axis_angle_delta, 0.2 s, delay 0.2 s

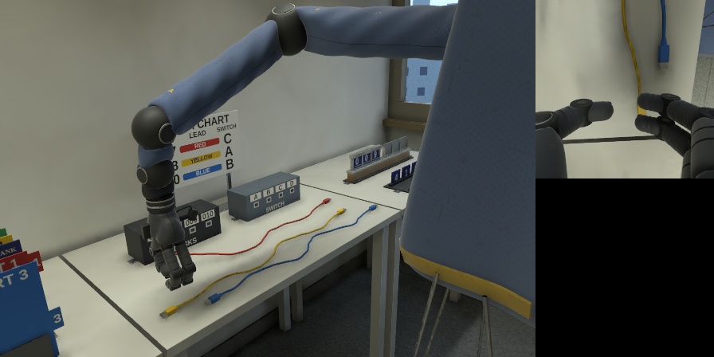R 644 310 60, -1 0 -100, -99 11 1, 27, tips 0 -26 158, 15 24 160, -15 24 160. Base. Camera -127 712 565, 69 -65 -31, -69 -72 -5

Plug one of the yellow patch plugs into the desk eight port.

position: -3.1 1.7 -3.3; rotation: 0.00 -0.02 1.00 19.0; gripper: 2.7; thumb: 0.0 -0.1 0.0; index: 0.0 0.0 0.0; middle: 0.0 0.1 0.0
